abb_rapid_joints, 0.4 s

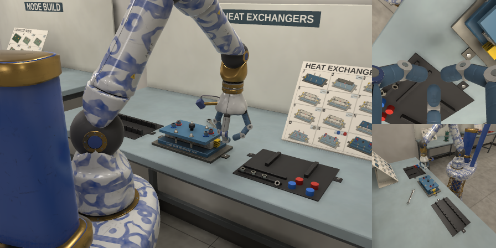R joints 67 22 36 113 -15 50 -15, 387 -242 93, 1 2 -100, 99 -15 0, 19, tips 0 -17 132, 15 9 133, -15 8 133. Torso joints 503. Base. Camera -546 -354 496, 91 24 -35, 25 -97 -1
MoveAbsJ [67.1,22.0,35.8,112.8,-14.8,50.4,-15.1], vmax, fine, tool0;
g_MoveTo 18.8;
Set_thumb [0.0,-17.5,132.3];
Set_index [15.0,9.0,132.9];
Set_middle [-15.1,8.4,132.6];
Set_torso [503.2];
Set_base [0.0,0.0,0.0];

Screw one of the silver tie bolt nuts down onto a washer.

MoveAbsJ [71.9,26.1,35.6,113.3,-19.6,46.4,-32.6], vmax, fine, tool0;
g_MoveTo 18.9;
Set_thumb [0.0,-16.8,132.3];
Set_index [14.8,9.0,132.9];
Set_middle [-15.1,8.5,132.5];
Set_base [-0.1,0.0,0.0];
